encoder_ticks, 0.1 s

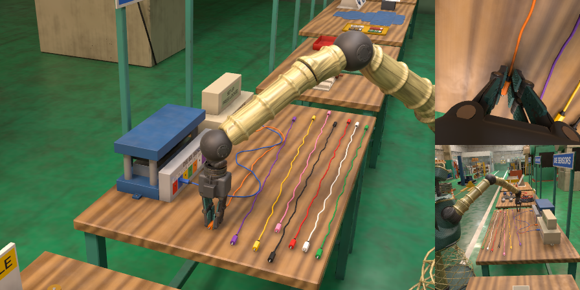R joints 126 2 8 68 -8 -59 -41, 940 -178 870, 1 0 -100, -75 67 0, 13. Torso joints 488. Base. Camera 1402 1054 1715, -32 -85 -42, -94 35 2
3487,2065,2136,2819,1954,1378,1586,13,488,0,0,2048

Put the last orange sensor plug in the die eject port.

3492,2066,2135,2818,1956,1373,1590,0,488,0,0,2048
